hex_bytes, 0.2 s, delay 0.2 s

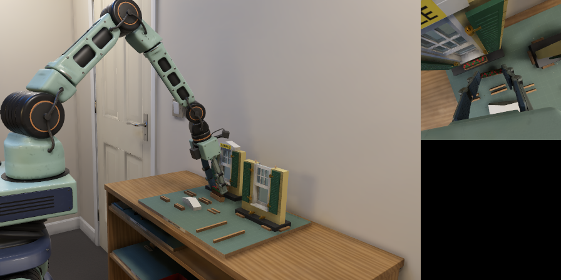R 36 386 1207, 31 93 18, 52 0 -85, 59. Base. Camera 451, 1 18 98, 100 -3 0

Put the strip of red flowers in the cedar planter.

7EE7FB83C800800800961800800800
